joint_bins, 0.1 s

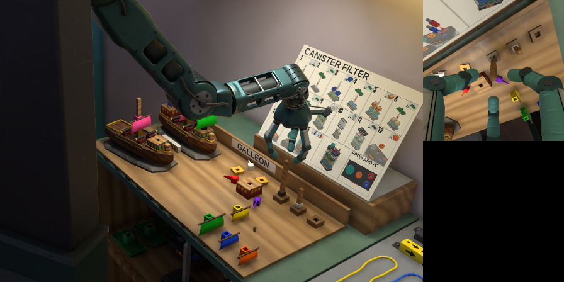R joints 38 32 64 27 -66 136, 525 -293 963, 1 0 -100, -100 -3 -1, 50, tips 0 -34 152, 29 17 152, -28 16 153. Torso joints 835. Base. Camera -795 -590 1705, 82 32 -48, 39 -92 6

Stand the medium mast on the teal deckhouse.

128 129 121 130 134 124 48 128 131 128 126 127 128 130 127 128 128 128 128 128
